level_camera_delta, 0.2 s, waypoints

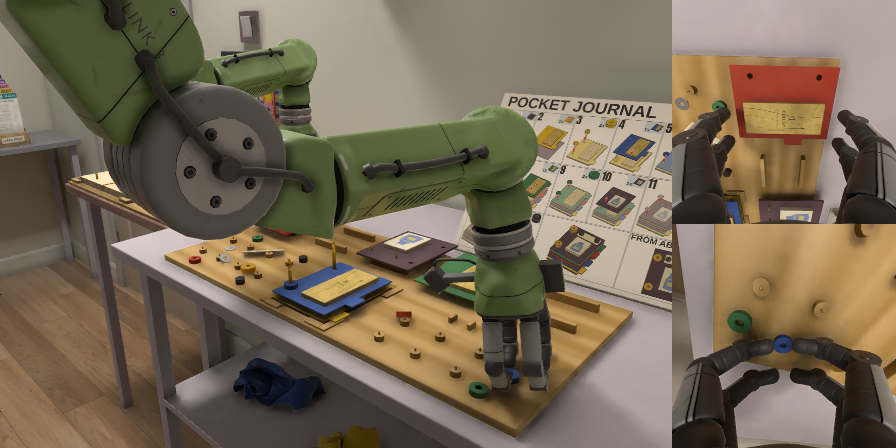R 200 367 527, 20 98 -8, 40 -1 92, 17, tips 18 -17 130, 18 16 131, -18 14 130, -18 -13 130. L -78 313 1048, 0 100 0, 70 0 71, 120, tips 18 68 147, 18 -68 147, -18 -68 147, -18 68 147. Base. Camera 1183, -1 33 94, 100 2 0

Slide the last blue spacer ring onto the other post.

R500490505499500499483t500503499i500496498m500498499r500502499 L500500500500500500499t500500500i500500500m500500500r500500500 B500500500
